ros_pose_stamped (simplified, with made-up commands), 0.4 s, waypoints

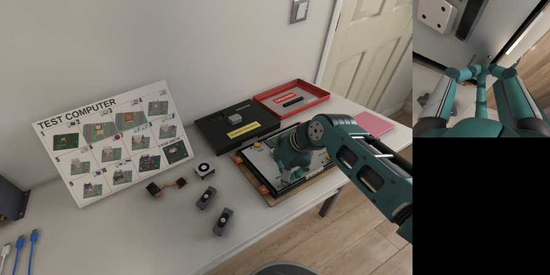R 282 154 47, 0 0 -100, -64 -77 0, 0, tips 0 -8 151, 6 3 150, -6 4 150. Base. Camera -113 183 559, 65 36 -67, 37 -92 -13
pose: {position: {x: 0.2824, y: 0.1535, z: 0.0472}, orientation: {x: 0.941, y: -0.339, z: 0.001, w: 0.002}}
gripper: {position: 0.0000}
thumb: {thumb_x: 0.0000, thumb_y: -0.0076, thumb_z: 0.1509}
index: {index_x: 0.0058, index_y: 0.0034, index_z: 0.1496}
middle: {middle_x: -0.0062, middle_y: 0.0036, middle_z: 0.1495}
base: {forward: 0.0000, left: 0.0000, turn_left: 0.000}

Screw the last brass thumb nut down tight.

pose: {position: {x: 0.2798, y: 0.1525, z: 0.0554}, orientation: {x: 0.951, y: -0.309, z: 0.001, w: 0.003}}
thumb: {thumb_x: 0.0000, thumb_y: -0.0109, thumb_z: 0.1523}
index: {index_x: 0.0090, index_y: 0.0055, index_z: 0.1519}
middle: {middle_x: -0.0093, middle_y: 0.0057, middle_z: 0.1519}
base: {forward: -0.0002, left: 0.0000, turn_left: 0.000}
